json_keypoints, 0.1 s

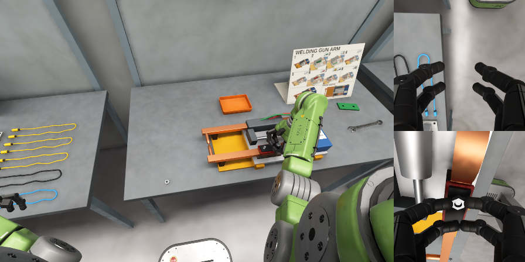R 464 -407 106, -4 17 -99, -98 -22 0, 13, tips 18 -15 130, 18 14 130, -18 8 128, -18 -8 128. L 303 534 183, 0 0 -100, -100 0 0, 45, tips 18 31 147, 18 -30 147, -18 -30 147, -18 30 147. Base. Head -9 54. Camera 105 -10 806, 57 -9 -81, -15 -99 0
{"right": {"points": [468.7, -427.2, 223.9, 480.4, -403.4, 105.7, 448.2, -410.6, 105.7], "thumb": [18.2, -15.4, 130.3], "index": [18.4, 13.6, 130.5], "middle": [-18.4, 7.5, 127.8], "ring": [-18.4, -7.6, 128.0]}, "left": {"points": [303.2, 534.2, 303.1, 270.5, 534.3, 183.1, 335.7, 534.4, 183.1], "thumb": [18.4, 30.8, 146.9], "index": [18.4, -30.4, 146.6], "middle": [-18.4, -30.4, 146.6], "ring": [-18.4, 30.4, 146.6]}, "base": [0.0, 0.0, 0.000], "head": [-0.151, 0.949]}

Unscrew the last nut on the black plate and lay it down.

{"right": {"points": [470.6, -426.3, 224.4, 463.1, -404.5, 106.2, 448.9, -418.6, 106.2], "thumb": [18.2, -12.1, 128.8], "index": [18.4, 7.9, 127.6], "middle": [-18.4, 7.8, 127.6], "ring": [-18.4, -7.3, 127.5]}, "left": {"points": [303.1, 534.0, 303.3, 270.3, 534.1, 183.3, 335.8, 534.2, 183.3], "thumb": [18.4, 30.8, 147.0], "index": [18.4, -30.8, 146.7], "middle": [-18.4, -30.8, 146.7], "ring": [-18.4, 30.8, 146.7]}, "base": [0.1, 0.1, 0.000]}
